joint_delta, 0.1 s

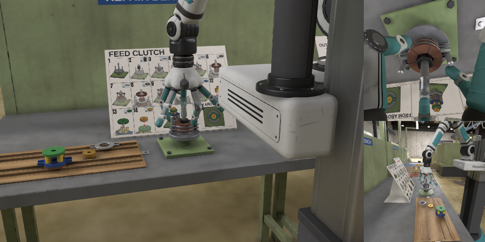R joints -25 35 113 0 32 1, 497 209 94, 0 0 -100, 91 42 0, 69, tips 0 -42 147, 112 -36 130, 25 35 147, -25 35 147, -112 -36 130. Torso joints 755. Base. Camera -495 430 406, 93 -20 -30, -22 -98 -1

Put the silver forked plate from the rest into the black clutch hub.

R492454496500551519501t500500500i501500499m500500500r500500500l500500500
